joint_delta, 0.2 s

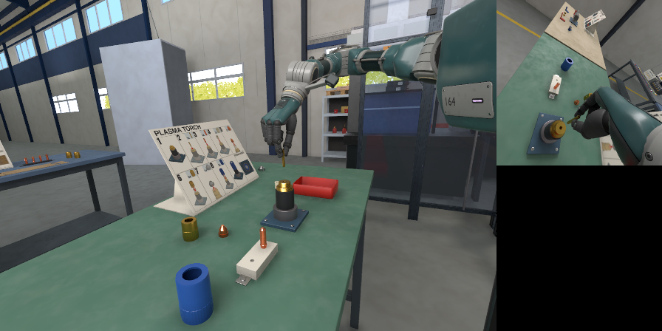R joints 109 59 -113 127 81 -43 19, 444 -77 1056, 1 0 -100, 60 80 1, 0, tips 15 38 124, 16 57 126, 6 44 70, -10 41 62, -22 40 56. Torso joints 758. Base. Camera 395 530 1176, 22 -94 -24, -97 -21 -6

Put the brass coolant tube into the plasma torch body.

R497501499500496502501500t500502499i500497499m500500500r500500500l500500500 B500500500
